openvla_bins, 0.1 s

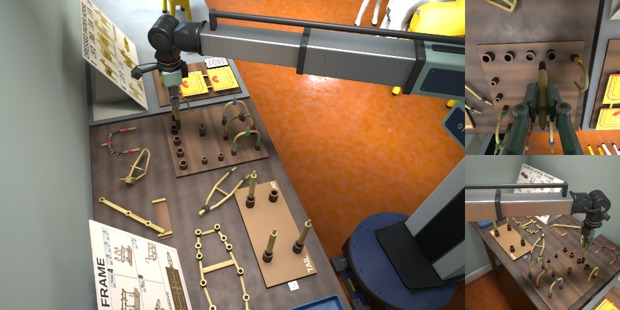R -176 -165 1042, -3 62 79, -29 -76 58, 14. Base. Camera 884, 3 -62 -79

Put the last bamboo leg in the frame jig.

143 138 119 128 128 128 0 128 128 128
